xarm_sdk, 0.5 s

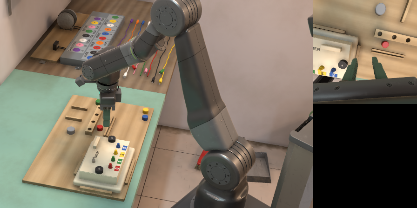R 530 -5 105, 0 0 -100, 74 -68 -1, 34. Base. Camera -423 990 1107, 50 -66 -56, -76 -64 8
arm.set_servo_cartesian([530.3, -5.2, 105.4, -179.6, 0.0, 47.5])
arm.set_gripper_position(260)
base.move(0.0, 0.0, 0.0)

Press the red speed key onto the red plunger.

arm.set_servo_cartesian([591.5, -38.4, 63.8, -179.7, -0.2, 30.4])
base.move(-0.1, 0.1, 0.0)
